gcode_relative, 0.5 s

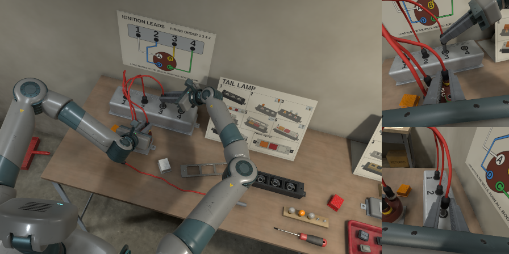R 817 -54 152, 22 80 -56, 96 -26 1, 21. L 656 -27 139, 83 -8 -55, -9 -100 0, 17. Base. Camera -49 -296 1221, 57 7 -82, 25 -96 9

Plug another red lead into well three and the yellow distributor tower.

T1 G91 G1 X-0.8 Y0.4 Z-41.4 A0.2 B0.0 C0.1 S1.0
T2 G91 G1 X-0.5 Y0.4 Z-13.6 A0.0 B0.0 C0.0 S0.4
